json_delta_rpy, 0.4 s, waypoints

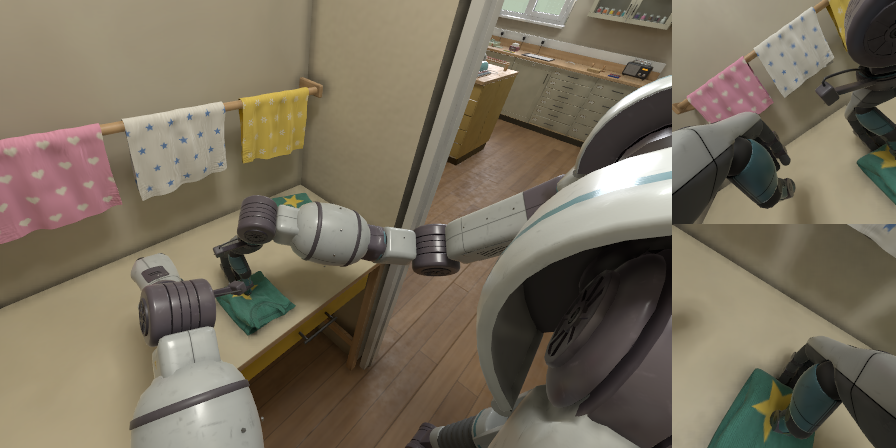R 643 75 828, -24 4 -97, 96 -12 -24, 46, tips 21 25 153, 30 90 155, 6 91 155. L 616 273 957, 34 -3 -94, -93 9 -34, 23, tips 21 -37 153, 29 -80 155, 6 -80 154. Base. Camera 114 414 1526, 46 -64 -61, -75 -65 12

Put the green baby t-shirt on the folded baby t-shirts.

{"right": {"position": {"x": -1.5, "y": 0.0, "z": -1.0}, "rotation": {"roll": 0.0, "pitch": 1.4, "yaw": 0.0}, "grip": 0.30, "thumb": {"thumb_x": 0.0, "thumb_y": 5.0, "thumb_z": 0.0}, "index": {"index_x": 0.0, "index_y": -4.8, "index_z": -0.1}, "middle": {"middle_x": 0.0, "middle_y": -6.0, "middle_z": 0.0}}, "left": {"position": {"x": 0.1, "y": 0.2, "z": -0.1}, "thumb": {"thumb_x": 0.0, "thumb_y": 0.4, "thumb_z": 0.1}, "middle": {"middle_x": 0.0, "middle_y": 0.1, "middle_z": 0.0}}}
